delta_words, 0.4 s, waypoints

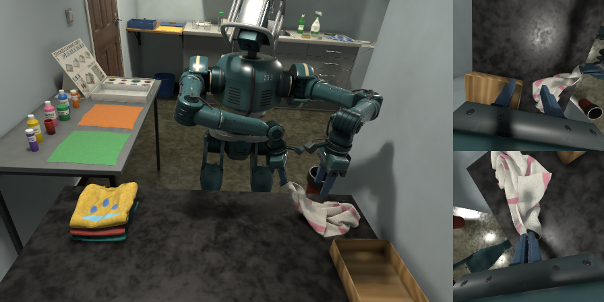R 269 661 902, 33 94 -7, -28 2 -96, 4. L 324 524 699, -8 100 0, -2 0 100, 50. Base. Camera 1540, 4 52 85, 100 -8 0

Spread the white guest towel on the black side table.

R left 29 up 24 near 5 tipaway 1 ccw 12 close 4 L right 0 B500500500
